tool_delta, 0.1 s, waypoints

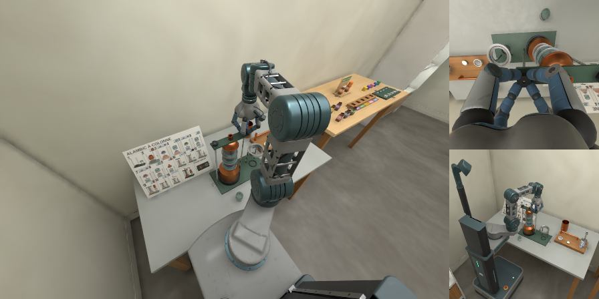R 97 477 551, -1 100 0, -95 -1 30, 21, tips 0 -20 155, 20 0 156, 0 20 155, -20 0 156. Base. Camera 837, 0 75 66, 100 0 0

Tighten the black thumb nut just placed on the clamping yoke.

R501501499500500580485t500524485i461500470m500463472r538500472 B499500500
